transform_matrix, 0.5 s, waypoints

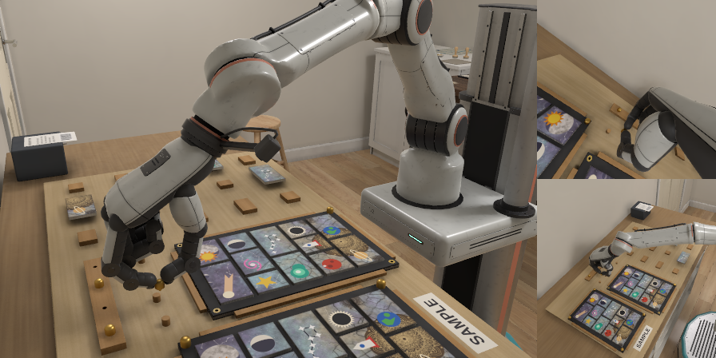R 798 264 59, 1 0 -100, 100 -4 1, 0, tips 25 53 155, 26 79 157, 9 64 90, -14 60 80, -31 59 72. Base. Camera 910 820 442, -41 -82 -39, -89 45 0
matrix: 0.037 0.999 0.010 0.798 0.999 -0.037 0.004 0.264 0.004 0.010 -1.000 0.059; gripper: 0.000; thumb: 0.025 0.053 0.155; index: 0.026 0.079 0.157; middle: 0.009 0.064 0.090; ring: -0.014 0.060 0.080; little: -0.031 0.059 0.072
base: 0.000 0.000 0.000

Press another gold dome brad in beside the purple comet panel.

matrix: 0.037 0.999 0.002 0.738 0.999 -0.037 0.002 0.292 0.002 0.002 -1.000 0.049; thumb: 0.026 0.063 0.150; index: 0.028 0.069 0.151; ring: -0.014 0.062 0.079; little: -0.030 0.059 0.073
